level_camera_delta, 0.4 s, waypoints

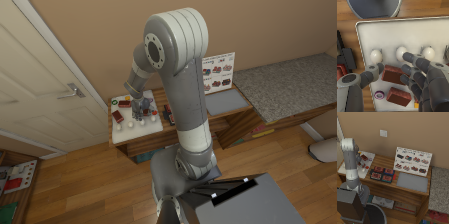R -170 691 430, 0 100 0, -98 0 -19, 40, tips 0 -32 176, 30 31 178, 0 31 178, -30 31 178. Base. Camera 790, 0 84 55, 100 0 0

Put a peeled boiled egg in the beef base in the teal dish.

R476521483500489500507t500496500i500504500m500502500r500504500 B500500500
